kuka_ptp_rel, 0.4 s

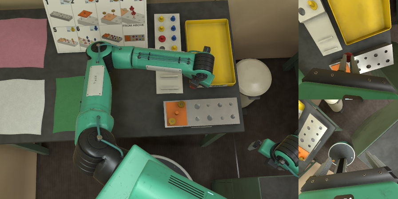R joints 76 56 -78 136 -95 96 -101, 398 -215 1094, 0 0 -100, 0 -100 0, 110. L joints 57 36 -68 109 65 -99 72, 525 143 980, -1 0 -100, 11 -99 0, 12. Torso joints 758. Base. Camera 88 72 2221, 21 15 -97, 57 -82 0

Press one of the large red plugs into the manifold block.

R: PTP_REL {A1 0.15, A2 -0.02, A3 0.11, A4 0.01, A5 0.23, A6 0.11, A7 0.04}
L: PTP_REL {A1 1.28, A2 -8.94, A3 -4.06, A4 1.71, A5 -1.39, A6 -1.94, A7 22.26}
L: GRIP(0.1)
SET_torso({t1 -1.4})
